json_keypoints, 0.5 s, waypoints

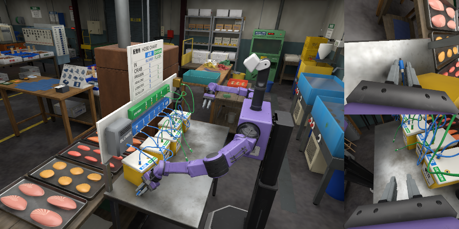R 428 -387 228, 7 76 -64, 100 -9 1, 28. L 576 494 25, 57 29 -77, 81 -35 47, 18. Base. Camera 103 1255 929, 32 -84 -43, -93 -37 3
{"right": {"points": [418.6, -478.6, 305.4, 403.5, -384.9, 228.2, 451.5, -389.3, 228.5]}, "left": {"points": [507.6, 458.8, 117.3, 591.8, 486.9, 34.3, 560.7, 500.4, 16.2]}, "base": [0.0, 0.0, 0.000]}

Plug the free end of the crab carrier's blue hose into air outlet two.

{"right": {"points": [418.4, -478.5, 305.5, 403.3, -384.8, 228.3, 451.3, -389.2, 228.6]}, "left": {"points": [510.1, 461.2, 116.1, 594.3, 489.2, 33.1, 563.3, 502.7, 15.0]}, "base": [-0.1, 0.0, 0.001]}
